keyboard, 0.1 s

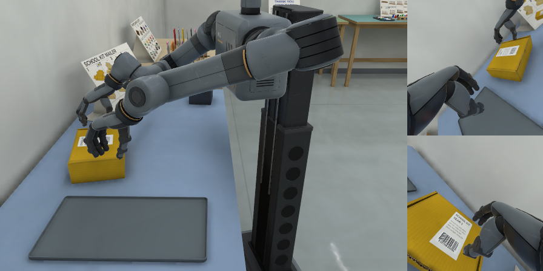R -372 484 1097, -8 100 -2, -96 -9 -26, 62, tips 17 8 124, 27 86 124, 6 86 125, -16 86 121. L -236 425 776, -13 99 6, 91 14 -38, 30, tips 17 -23 124, 26 -70 125, 6 -70 125, -15 -71 121. Base. Camera 1470, 0 44 90, 100 0 0

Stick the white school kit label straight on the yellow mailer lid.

R> d2 r12 w17 q2 x1 L> x1
